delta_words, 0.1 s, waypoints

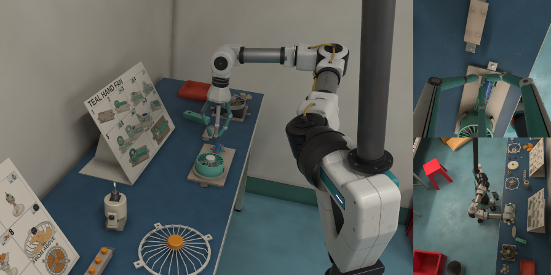R 88 698 1258, 0 100 0, 87 0 -50, 21, tips 0 -17 200, 15 8 199, -14 8 199. Base. Camera 760, 4 49 87, 100 -8 0

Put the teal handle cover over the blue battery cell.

R left 30 up 10 away 91 cw 35 open 37t500482500i516509500m483509500 B500499500
